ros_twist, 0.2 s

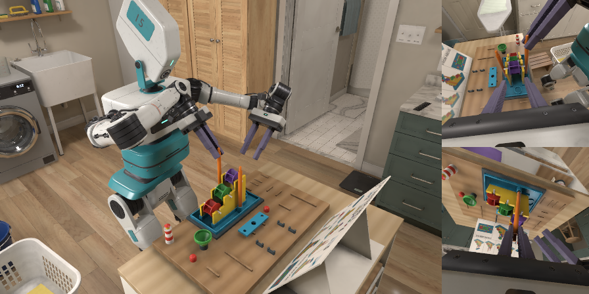R 397 -31 239, 64 3 -77, -5 100 0, 13. L 463 73 208, -9 -70 -71, -99 12 1, 48. Camera 987 -792 832, -52 69 -51, 81 59 -3

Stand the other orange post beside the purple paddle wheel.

right_twist: {linear: {x: 0.008, y: 0.001, z: -0.021}, angular: {x: 0.02, y: -0.01, z: 0.00}}
right_gripper: {position: 0.000}
left_twist: {linear: {x: 0.000, y: 0.000, z: 0.000}, angular: {x: 0.00, y: 0.00, z: 0.00}}
left_gripper: {position: 0.048}
